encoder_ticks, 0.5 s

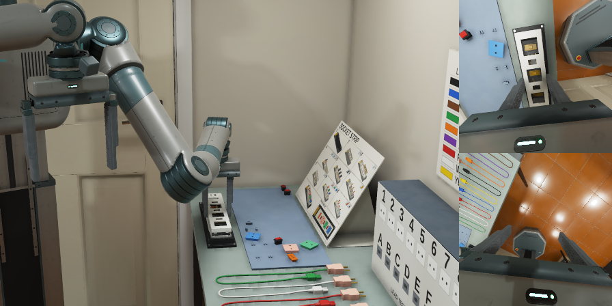R joints 100 15 -87 86 -81 97 -108, 626 -14 434, 0 0 -100, 0 -100 0, 128. L joints 48 8 120 127 -44 -99 15, 124 551 54, 0 0 -100, -39 -92 0, 57. Torso joints 820. Base. Camera 1716 -318 803, -83 47 -30, 49 87 1
3186,2224,1063,3029,1128,3148,815,128,2595,2138,3414,3492,1545,916,2216,57,820,0,0,2048

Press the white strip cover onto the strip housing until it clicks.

3186,2224,1063,3029,1128,3147,815,128,2593,2134,3419,3484,1551,924,2220,50,820,0,0,2048
